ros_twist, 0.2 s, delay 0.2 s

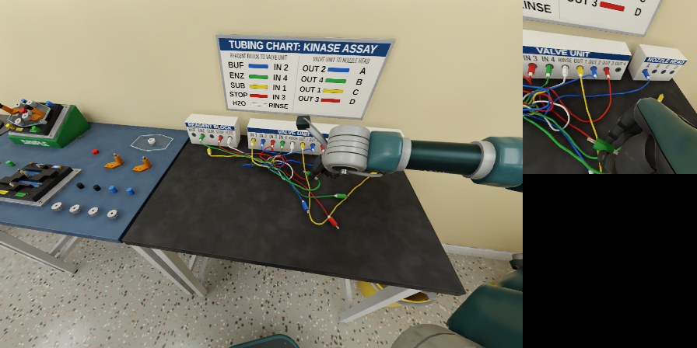R 479 -244 120, 20 27 -94, 62 -78 -10, 0, tips 15 36 123, 16 57 125, 7 45 63, -10 42 56, -22 42 51. Base. Head -12 46. Camera 131 -21 528, 68 -14 -72, -20 -98 0

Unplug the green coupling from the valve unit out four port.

twist: {linear: {x: 0.000, y: 0.000, z: 0.000}, angular: {x: 0.00, y: 0.00, z: 0.00}}
gripper: {position: 0.000}
thumb: {thumb_x: 0.000, thumb_y: 0.000, thumb_z: 0.000}
index: {index_x: 0.000, index_y: 0.000, index_z: 0.000}
middle: {middle_x: 0.000, middle_y: 0.000, middle_z: 0.000}
ring: {ring_x: 0.000, ring_y: 0.000, ring_z: 0.000}
little: {little_x: 0.000, little_y: 0.000, little_z: 0.000}
cmd_vel: {linear: {x: 0.000, y: 0.000}, angular: {z: 0.00}}
head: {pan: 0.00, tilt: 0.00}
